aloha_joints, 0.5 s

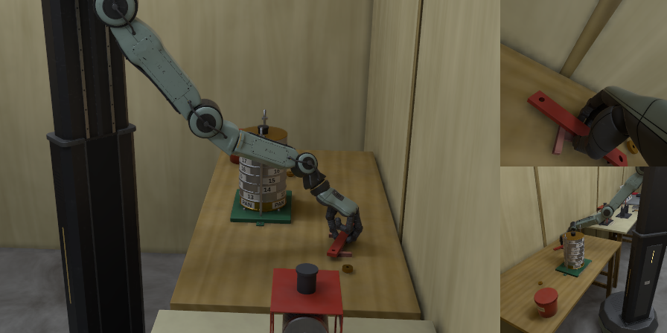R joints -57 30 39 -30 -37 48, 480 527 27, 3 2 -100, 89 46 3, 25, tips 20 34 149, 31 78 150, 8 78 150, -13 48 76. Torso joints 828. Base. Camera 1756 -973 985, -71 61 -35, 66 76 0
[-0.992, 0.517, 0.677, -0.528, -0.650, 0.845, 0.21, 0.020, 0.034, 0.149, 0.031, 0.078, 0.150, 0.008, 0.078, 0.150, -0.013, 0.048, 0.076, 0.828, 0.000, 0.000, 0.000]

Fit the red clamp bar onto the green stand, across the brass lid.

[-1.006, 0.424, 0.987, -0.429, -0.849, 0.716, 0.08, 0.022, 0.055, 0.142, 0.030, 0.069, 0.147, 0.007, 0.066, 0.146, -0.013, 0.049, 0.071, 0.828, 0.000, 0.000, 0.000]
